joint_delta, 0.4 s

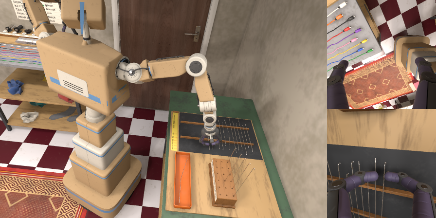R joints 145 58 113 96 18 5 -4, 130 -720 41, 9 -23 -97, -38 89 -24, 10, tips 0 -14 130, 0 13 131. L joints -21 132 18 104 -70 34 -145, 349 467 245, 0 0 -100, -1 -100 0, 126, tips 0 75 146, 0 -74 147. Torso joints 541. Base. Camera -744 -770 1030, 68 28 -68, 46 -88 9

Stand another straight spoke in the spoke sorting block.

R501500496501503499499499t500500500i500500500 B500500500
